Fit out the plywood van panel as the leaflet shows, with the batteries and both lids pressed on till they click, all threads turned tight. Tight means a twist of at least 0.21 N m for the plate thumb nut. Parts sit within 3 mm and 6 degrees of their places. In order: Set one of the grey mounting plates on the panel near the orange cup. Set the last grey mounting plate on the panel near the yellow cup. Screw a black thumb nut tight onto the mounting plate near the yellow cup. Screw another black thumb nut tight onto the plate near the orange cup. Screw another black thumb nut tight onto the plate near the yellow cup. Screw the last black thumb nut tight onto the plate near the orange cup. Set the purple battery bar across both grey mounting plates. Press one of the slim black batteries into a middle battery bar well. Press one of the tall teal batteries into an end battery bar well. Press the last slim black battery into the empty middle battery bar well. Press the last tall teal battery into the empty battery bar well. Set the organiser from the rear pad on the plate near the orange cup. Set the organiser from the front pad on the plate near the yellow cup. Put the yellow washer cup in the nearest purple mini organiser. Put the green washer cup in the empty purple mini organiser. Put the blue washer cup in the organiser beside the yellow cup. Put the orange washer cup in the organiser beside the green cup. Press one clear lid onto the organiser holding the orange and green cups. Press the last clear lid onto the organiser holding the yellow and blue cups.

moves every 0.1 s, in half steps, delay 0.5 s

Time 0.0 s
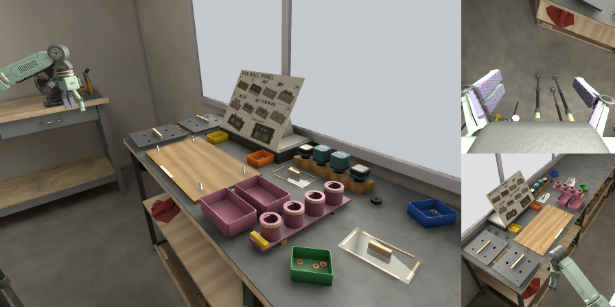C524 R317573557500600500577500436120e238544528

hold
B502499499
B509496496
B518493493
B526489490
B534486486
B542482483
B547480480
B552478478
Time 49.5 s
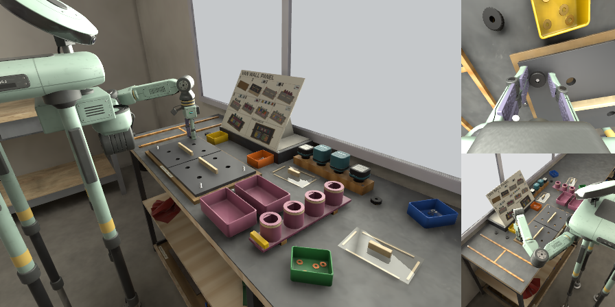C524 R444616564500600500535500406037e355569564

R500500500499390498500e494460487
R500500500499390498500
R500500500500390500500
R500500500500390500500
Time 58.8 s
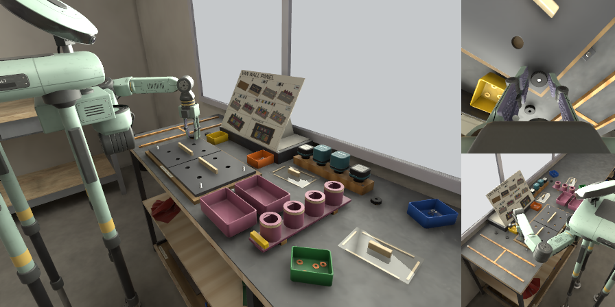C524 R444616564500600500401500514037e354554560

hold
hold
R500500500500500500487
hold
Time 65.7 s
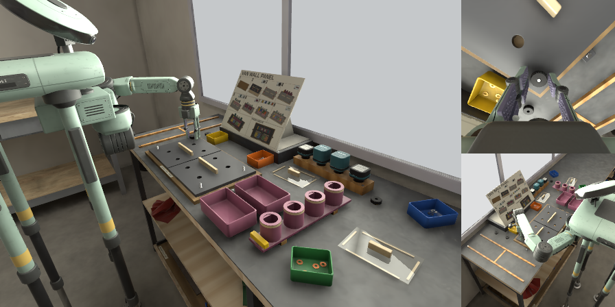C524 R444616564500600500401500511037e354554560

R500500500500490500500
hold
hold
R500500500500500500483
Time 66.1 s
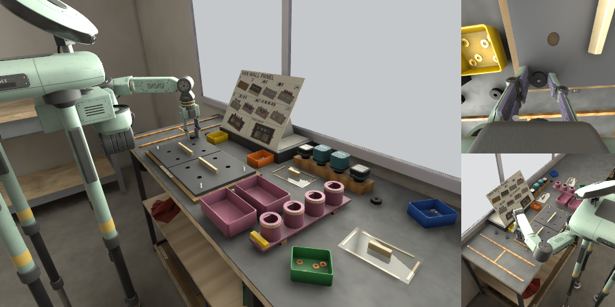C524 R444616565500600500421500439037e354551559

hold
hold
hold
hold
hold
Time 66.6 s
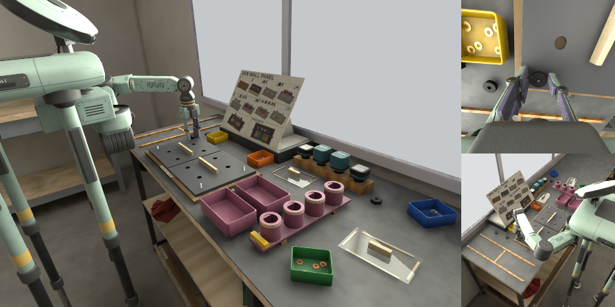C524 R444616565500600500424500435036e354551559

hold
hold
R503500501500526500500
R503500501500570500490e497532512
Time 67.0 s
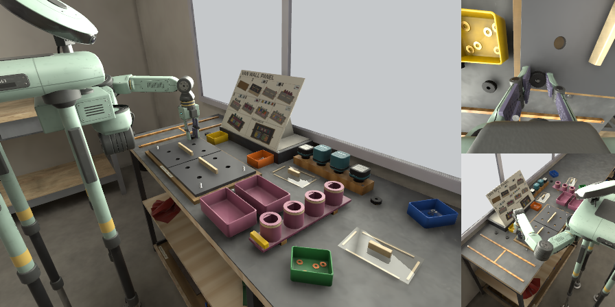C524 R444616564500600500424500435028e354551558

R503500501499600498500
R503500501499610498500
R503500501500612500500
R503500501500610500500
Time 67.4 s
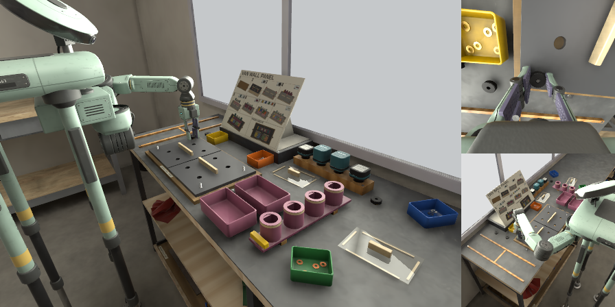C524 R444616564500600500422500437028e354552559

R504500500500610500500
R504500500500612500500
R504500500500612500500
R504500500500614500500
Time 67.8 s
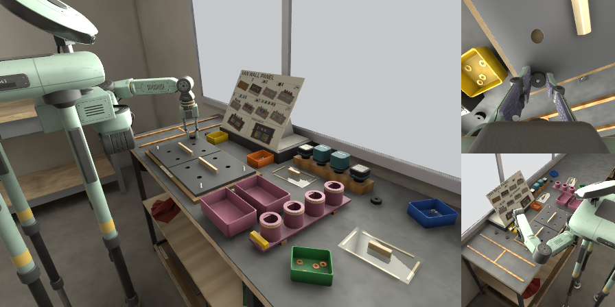C524 R444616564500600500400500505027e354560562

R504500500500610500500e503506503
R506500499499612498500
R506500498499610498500
R506500498499612498500e502496499
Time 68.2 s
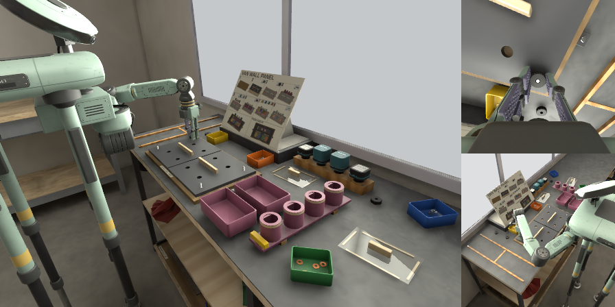C524 R444616564500600500435500576027e354567564

R506500498500614500500e504486498
R506500498500612500500
R504500498497610499500e500498500
R503500497497612499500e499492498
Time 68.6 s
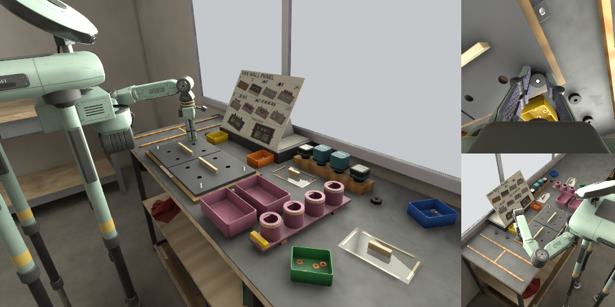C524 R444616565500600500512500599027e355570564

R503500497498612501500
R503500497500612500500e504498500
R503500497500602500500e501488497
R503500497500580500500
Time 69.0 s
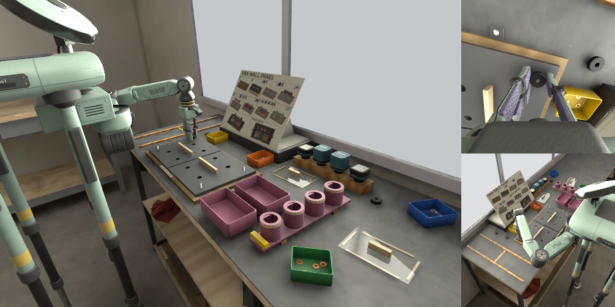C524 R444616565500600501581500558027e355569564

R501500497500566500500
R501500497500562500500
R501500497500564500500e502494499
R501500497500564500500e500476496
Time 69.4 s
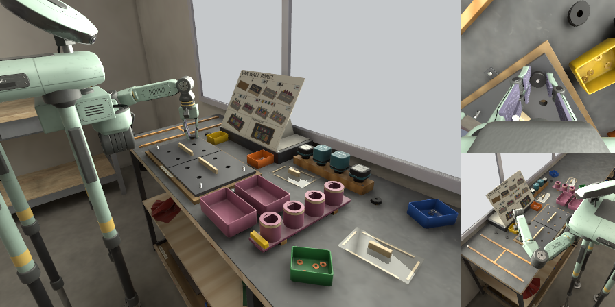C524 R444617565500600500596500472027e354568564

R501500497500548500500
R501500497500524500500
hold
hold
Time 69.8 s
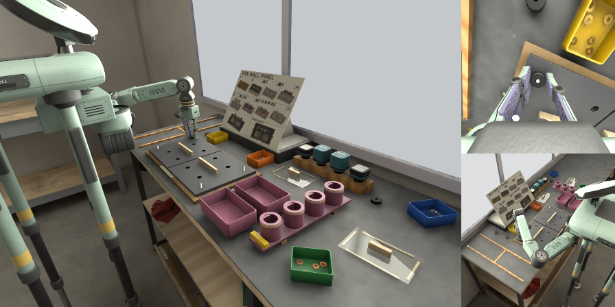C524 R444617565500600500572500430027e355570564

R502500499500502500513
hold
hold
hold
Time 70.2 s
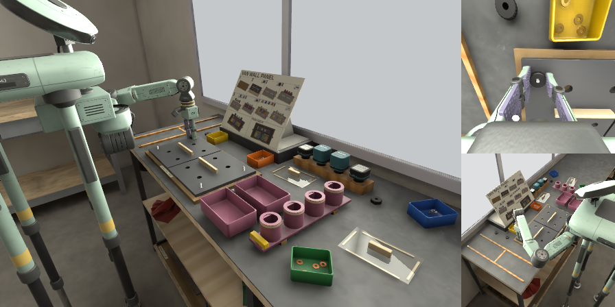C524 R444617565501600500556500417027e354568564

hold
hold
R502464504500498500510
R507430510500490500500
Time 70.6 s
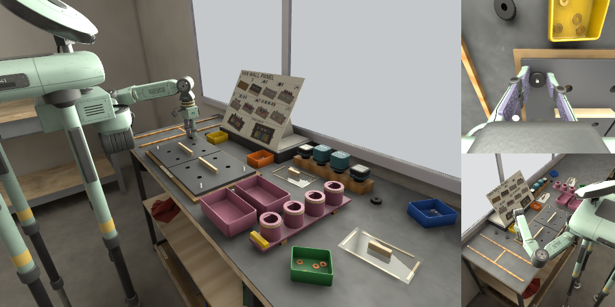C524 R444617564501600500555500416041e355568564

R520428533500470500500
R535448557498450501500
R544476566498440501500
R544502566500438500500
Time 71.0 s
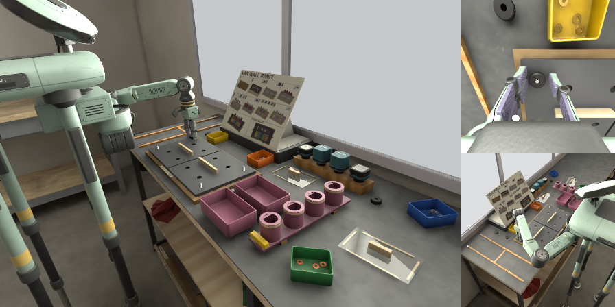C524 R444614565501600500555500417041e355567564

R541524565502440499500
R537540560502444499500
R529544547502458499500
R519540529502472499500
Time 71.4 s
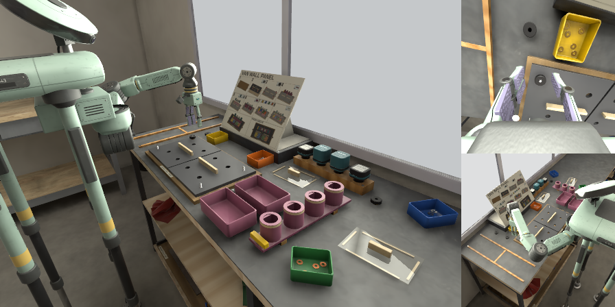C524 R451602575500600499579499439051e363559565

R511526515502486499500
hold
hold
hold
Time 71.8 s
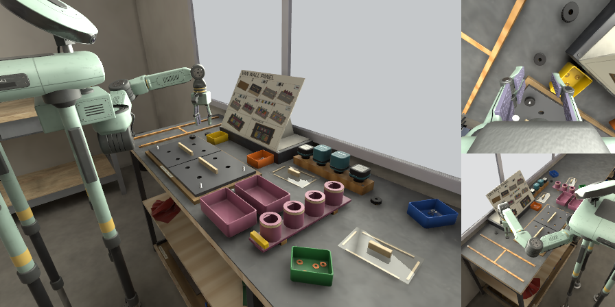C524 R458609588500600499597500474051e371560567

R498524501
R501548502
R501552502
R500542500
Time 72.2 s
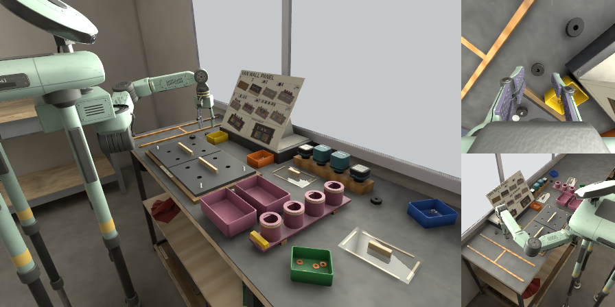C524 R460612590500600500598500480051e372561568

R500524500
R500508500
hold
R500500500500500500473
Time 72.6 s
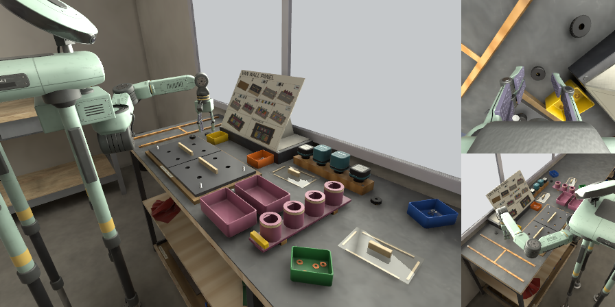C524 R460620590500600500598500480051e372565569

R500500500
hold
hold
hold
hold
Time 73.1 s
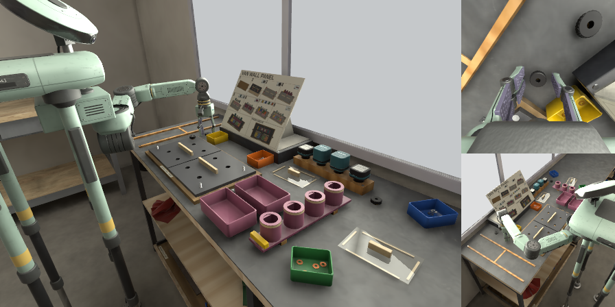C524 R460623590500600500598500480050e372566569

hold
hold
R500500500500500500493
R500500500500500500504
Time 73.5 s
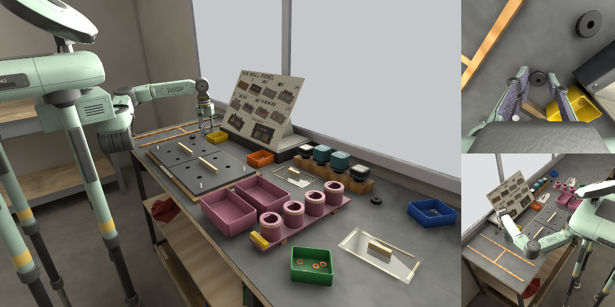C524 R460623590500600500598500480029e372566569

hold
hold
hold
hold
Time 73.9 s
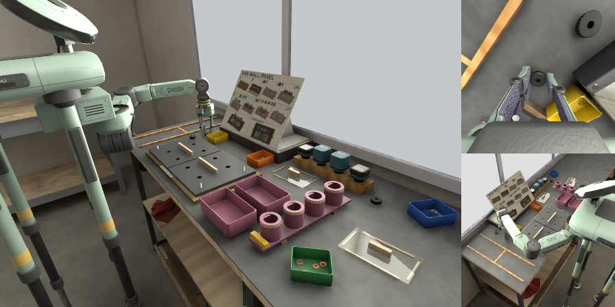C524 R460623590500600500598500480028e372566569

R500468500
R500434496500498500500
R501410478500486500500
R500406454500472500500e501438482
R502430428500458500500e496442480
R503458405498446501500e493448479
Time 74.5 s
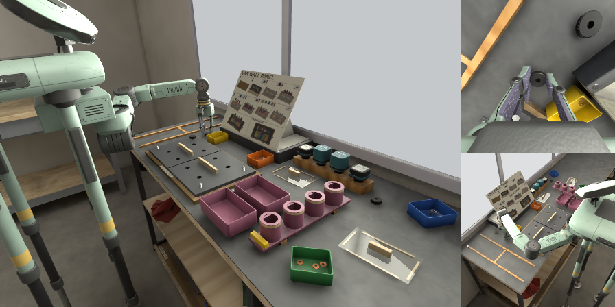C524 R460622590500600500598500480028e372565569

R504480396498440501500e495474489
R503492394498438501500e501492497
R504500396498438501500e508502503
R504500396498438501500e514500503
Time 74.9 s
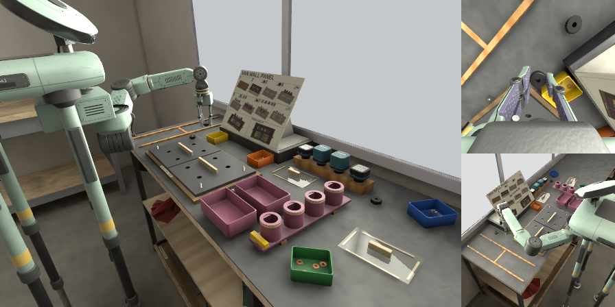C524 R460604583501600501600499495028e371553565

R504500396497438499500e519502505
R505502394497438499500e525496502
R505502394498438501500e534492503
R504500398498440501500e543494503
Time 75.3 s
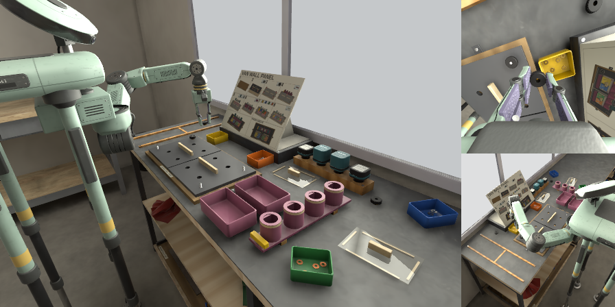C524 R461599561500600501592500538028e372549564

R504500396497438499500e553506508
R503502394499438498500e565512509
R505502394500438500500e574506505
R504500398498440501500e581506500
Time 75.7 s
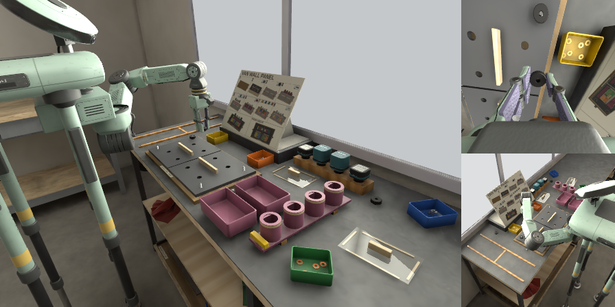C524 R462599535500600501561499580028e377548564

R504500398497438499500e583498491
R502500399497438499500e589496484
R504500398498438501500e600502479
R504500396498438501500e610508473
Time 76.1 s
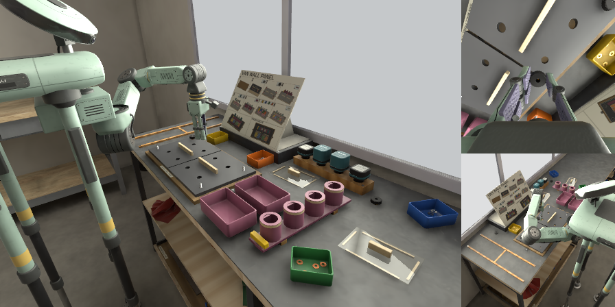C524 R463600515500600501524499597028e391548565

R504500396500438500500e614510462
R504500396499438498500e611506450
R504504398497438499500e599496440
R504508398497438499500e598502434
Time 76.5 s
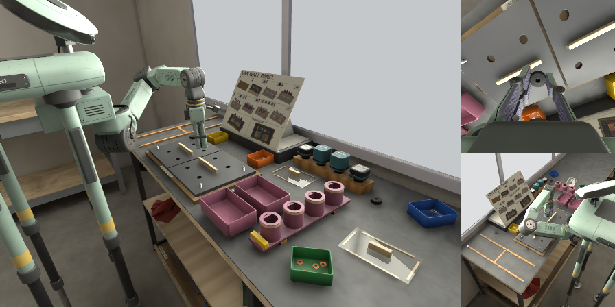C524 R464599493500600501478499598028e411547562

R503522410497446499500e584510438
R501536426498454501500e561498444
R501542452498470501500e534494464
R501542478499484498500e515500485
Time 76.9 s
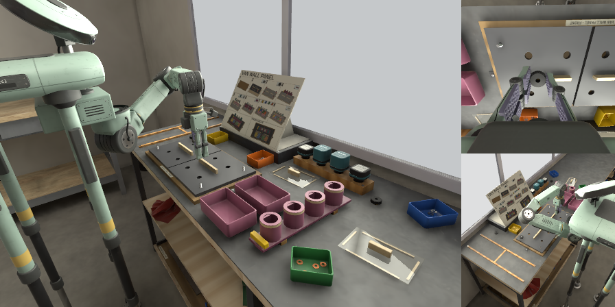C524 R465600470500600501437499578028e435547552

R502528495
hold
hold
hold
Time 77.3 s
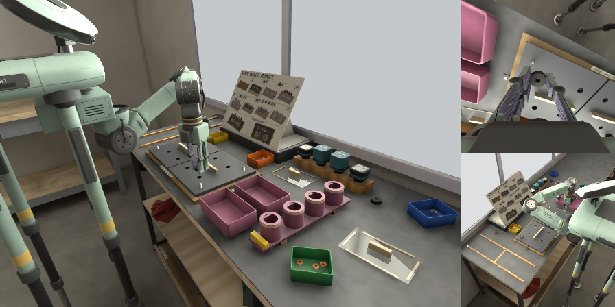C524 R465605452499600501413499549028e449547540

R500500500
R500504500
R501508497
R501508497
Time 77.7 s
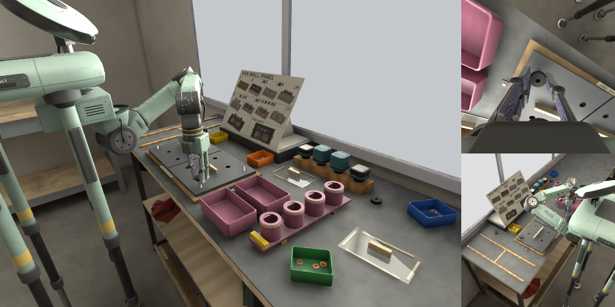C524 R466610450500600500411500546028e450548539

R500508500
R498510501
R500510500
R500510500
R500510500
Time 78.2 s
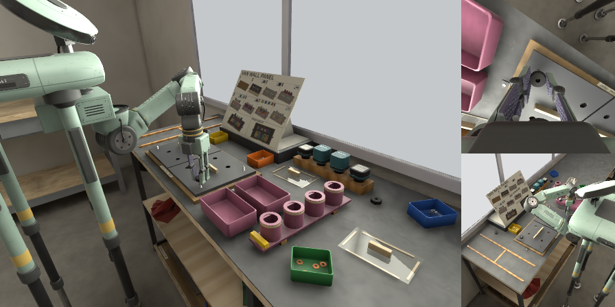C524 R466611450500600500411500546028e451548539

R500508500
R500508500
hold
hold
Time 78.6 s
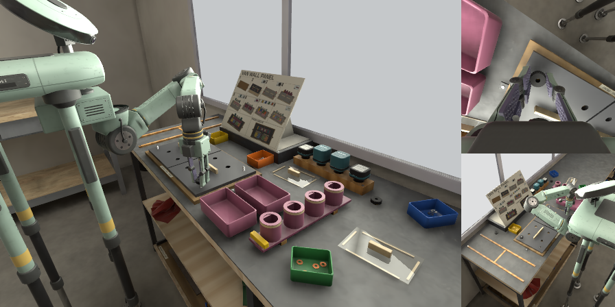C524 R466613450500600500411500546028e451549539

hold
R500500500500550500500
R500500500500598500500e520550507
R500500500500618500500
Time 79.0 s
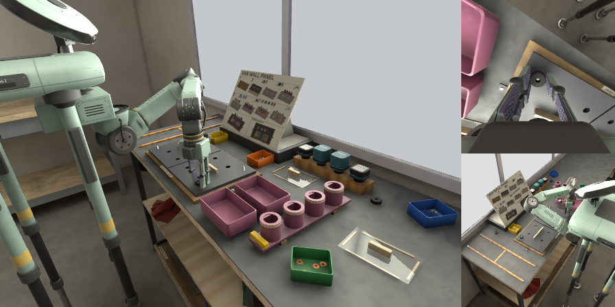C524 R466615450500600500411500546028e451549539

R500500500500618500500
R500500500500618500500
R500500500500616500500e520556496
R500500500500618500500
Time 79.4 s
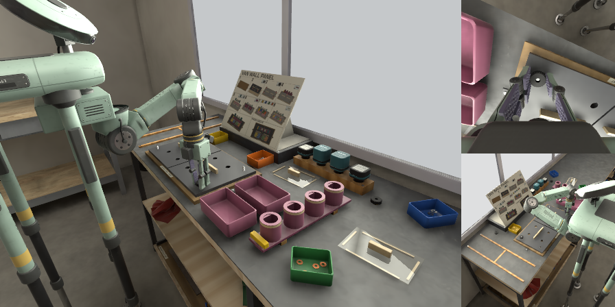C524 R465615450500600500433500574028e453554539

R499500498500618500500e505510496
R499500498500616500500
R499500498500620500500e499496498
R499500498500620500500e501500497
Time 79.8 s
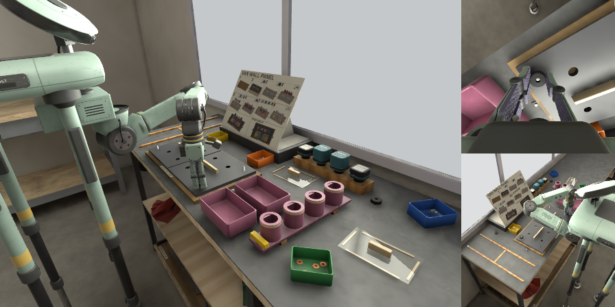C524 R466615450500600500515500599028e457565539

R499502498500618500500e498490496
R499502498500618500500
R499502498500618500500e501500497
R497502499500618500500e499496498
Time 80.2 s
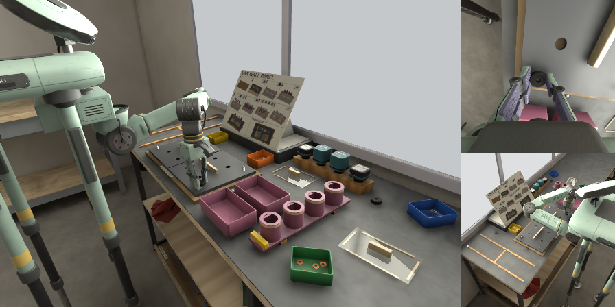C524 R466615450500600500586500550028e458568539

R497502499500616500500e497490499
R497502499500620500500e500496496
R497502499500618500500e504510498
R497502499500618500500e500500500
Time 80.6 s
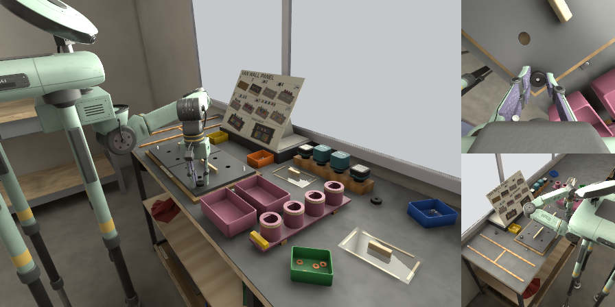C524 R466615450500600500589500455028e458568539

R497502499500620500500e500498500
R497502499500618500500e498494501
R498502501500620500500
R498502501500616500500e498498501
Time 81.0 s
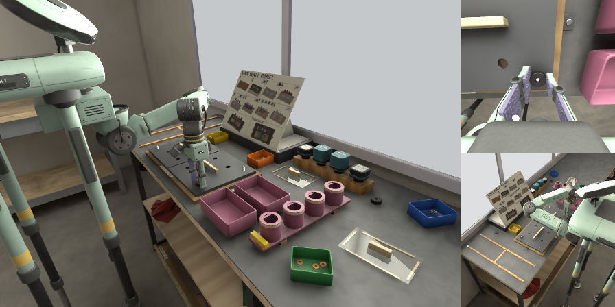C524 R466615450500600500532500405028e458569539

R498502501500610500500
R498502501500570500500
R498500501500524500500
hold
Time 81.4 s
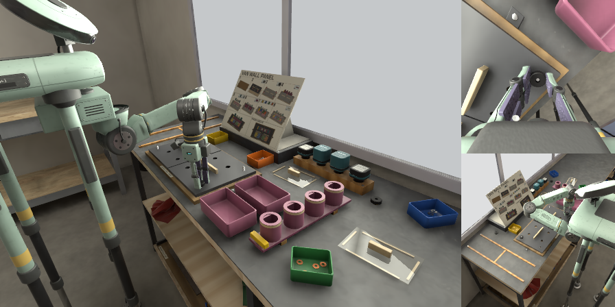C524 R466615450500600500446500416028e459569539

hold
R498500501500500500510
R498500501500500500509
hold
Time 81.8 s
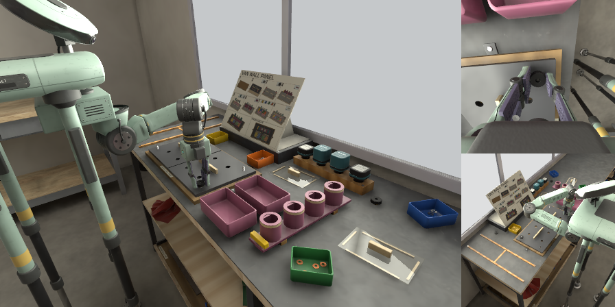C524 R466615450500600500411500454028e459570539

hold
R502502499500474500500
R500502500500430500500
R500500500500402500500e485454504
R500498500500392500500
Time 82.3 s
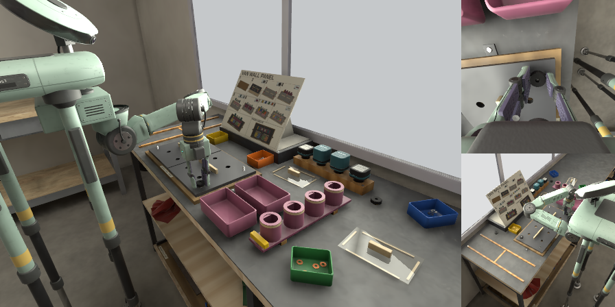C524 R465615450500600500411500455036e459570539

R500498500500392500500
R501500502500390500500
R501500502500388500500
R500500500498388501500e489478500
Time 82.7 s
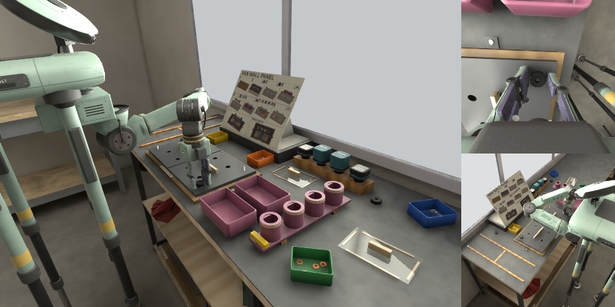C524 R465616450500600500432500427037e457564539

R499500498498390501500e494490502
R500500500500392500500e501502502
R500500500500392500500e498496501
R500500500500390500500e501502502
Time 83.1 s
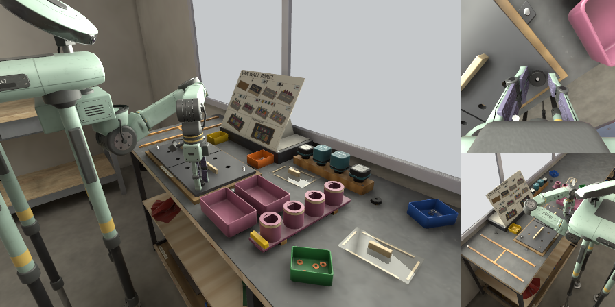C524 R466615450500600500506500400037e453554539

R500500500500390500500e500500500
R500500500500390500500e503508501
R500500500500392500500e498498501
R500500500500392500500e501504502
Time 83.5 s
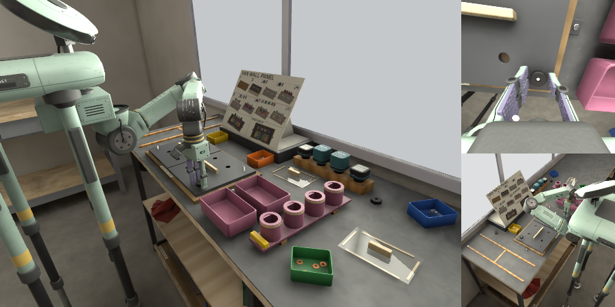C524 R466615450500600500578500437037e453553539

R500500500500392500500e498496501
R500500500500392500500e501502502
R500500500500392500500e498496501
R500500500500390500500e500502500
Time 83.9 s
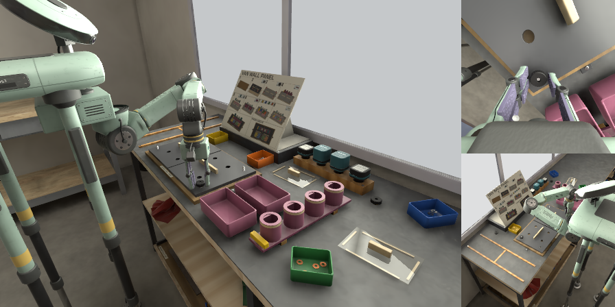C524 R465615450500600500599500516037e453553539

R500500500500390500500e497494499
R500500500500392500500e502502499
R500500500500390500500e503506501
R500500500500392500500e502504499
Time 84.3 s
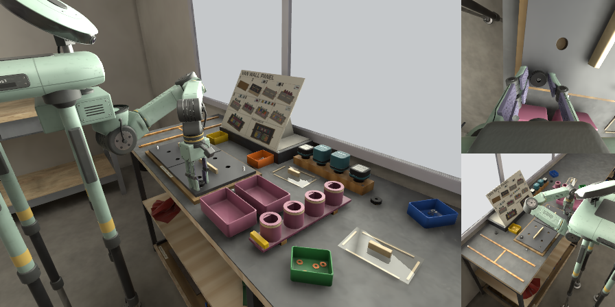C524 R465615450500600500556500583037e453553540

R500500500500416500500
R500500500500460500500
hold
hold
